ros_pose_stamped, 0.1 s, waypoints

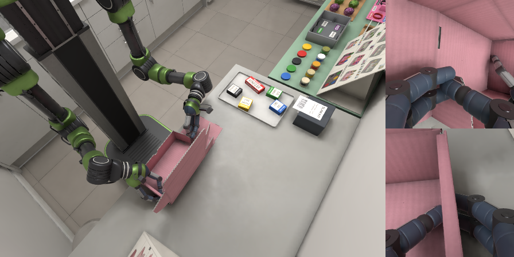R 572 -183 23, 73 0 -68, 6 -100 5, 3, tips 0 -11 143, 12 9 147, -12 9 145. L 513 75 51, 37 -70 -61, 6 -63 77, 0, tips 0 -2 140, 12 -3 145, -12 -3 145. Base. Camera 850 -193 844, -38 33 -87, 76 64 -9
right_pose: {position: {x: 0.5720, y: -0.1827, z: 0.0234}, orientation: {x: 0.917, y: 0.037, z: 0.397, w: 0.014}}
right_gripper: {position: 0.0027}
right_thumb: {thumb_x: 0.0000, thumb_y: -0.0109, thumb_z: 0.1434}
right_index: {index_x: 0.0115, index_y: 0.0089, index_z: 0.1471}
right_middle: {middle_x: -0.0115, middle_y: 0.0088, middle_z: 0.1453}
left_pose: {position: {x: 0.5126, y: 0.0747, z: 0.0512}, orientation: {x: 0.890, y: 0.107, z: 0.161, w: 0.414}}
left_gripper: {position: 0.0000}
left_thumb: {thumb_x: 0.0000, thumb_y: -0.0017, thumb_z: 0.1400}
left_index: {index_x: 0.0115, index_y: -0.0029, index_z: 0.1445}
left_middle: {middle_x: -0.0115, middle_y: -0.0025, middle_z: 0.1449}
base: {forward: 0.0000, left: 0.0000, turn_left: 0.000}

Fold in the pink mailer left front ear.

right_pose: {position: {x: 0.5733, y: -0.1820, z: 0.0156}, orientation: {x: 0.914, y: 0.038, z: 0.404, w: 0.012}}
right_gripper: {position: 0.0000}
right_thumb: {thumb_x: 0.0000, thumb_y: 0.0156, thumb_z: 0.1278}
right_index: {index_x: 0.0115, index_y: -0.0170, index_z: 0.1331}
right_middle: {middle_x: -0.0115, middle_y: -0.0122, middle_z: 0.1343}
left_pose: {position: {x: 0.5123, y: 0.0206, z: 0.0561}, orientation: {x: 0.892, y: 0.079, z: 0.151, w: 0.419}}
left_thumb: {thumb_x: 0.0000, thumb_y: -0.0004, thumb_z: 0.1422}
left_index: {index_x: 0.0115, index_y: -0.0022, index_z: 0.1448}
left_middle: {middle_x: -0.0115, middle_y: -0.0020, middle_z: 0.1452}
